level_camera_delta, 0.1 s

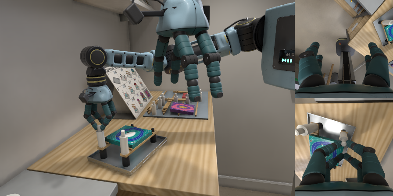R -167 251 626, 0 100 0, -96 0 28, 6, tips 18 -11 131, 19 11 131, -19 5 129, -19 -6 129. L 56 70 340, 0 100 0, -34 0 94, 112, tips 19 66 131, 19 -66 131, -19 -66 131, -19 66 131. Base. Camera 372, -2 26 96, 100 6 0

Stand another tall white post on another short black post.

R500500500500500500494t500501500i500499500m500501500r500499500 L500500500500500500500
